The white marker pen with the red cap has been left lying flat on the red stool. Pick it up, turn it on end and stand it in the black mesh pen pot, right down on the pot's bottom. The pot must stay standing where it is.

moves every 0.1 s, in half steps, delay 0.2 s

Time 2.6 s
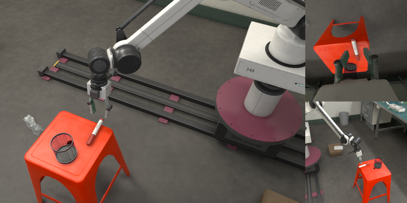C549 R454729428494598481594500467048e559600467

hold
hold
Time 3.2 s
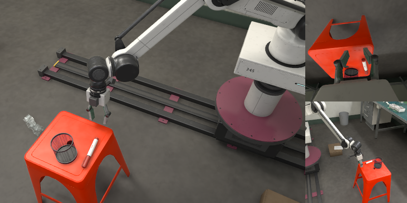C549 R452737428493598480594500467048e556608466

R498498460500494500500
R496498437500492500500
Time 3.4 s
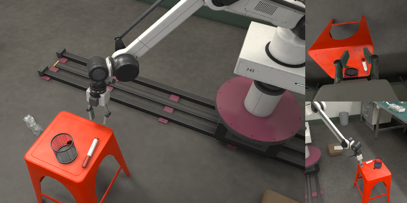C549 R452737427493598480594500467048e556608466

R495500424499490502500
R494504418499490502500
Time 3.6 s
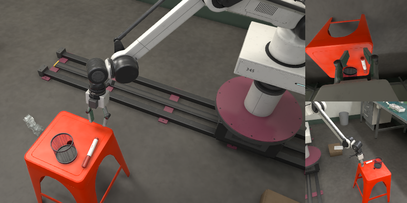C549 R452737424494598480595500469048e556609465

R495508416499490502500
R494518428500492500500
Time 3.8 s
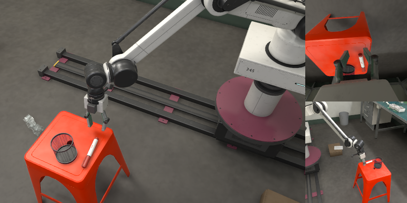C549 R452737417494598480596500472048e556611462

R496528443500494500490
R496532466
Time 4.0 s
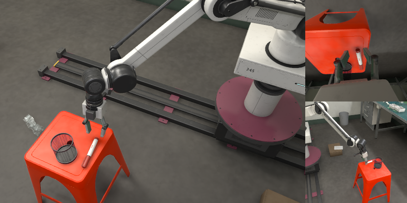C549 R451737410494598480597500475048e556613459

R498530483
R500522494
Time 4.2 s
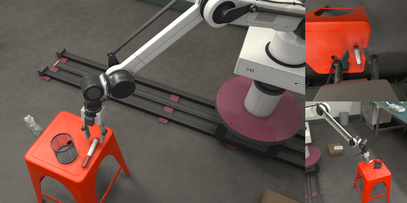C549 R451740406495598480597500476045e555617456

hold
hold
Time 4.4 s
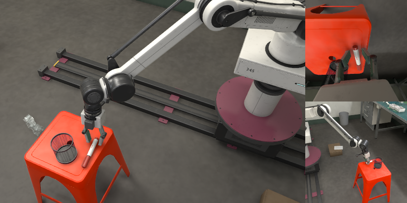C549 R450742404495598480597500476038e555620455

R500500500500500500462
hold
